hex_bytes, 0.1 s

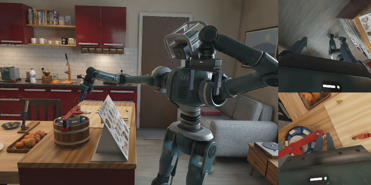R -385 334 1346, -40 91 9, 24 1 97, 14. L 255 139 791, 0 100 0, -58 0 82, 110. Base. Camera 564, 1 20 98, 100 -3 0

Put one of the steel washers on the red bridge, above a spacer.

7D76DF7BC800800800FED800800800800800800000800800800
